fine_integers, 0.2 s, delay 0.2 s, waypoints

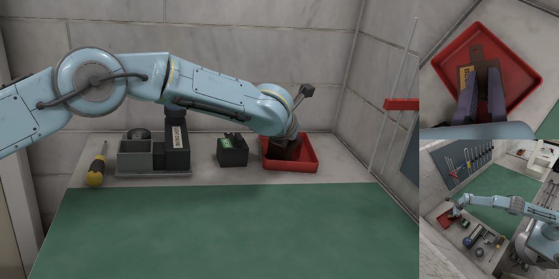R 809 384 74, 57 59 -57, 72 -69 0, 13. Base. Camera 503 -332 433, 13 88 -45, 99 -12 5
80888,38374,7434,-23012,-9879,-12016,1345,0,0,0

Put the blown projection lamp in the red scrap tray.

80884,38382,7442,-23012,-10035,-11962,2956,4,57,0
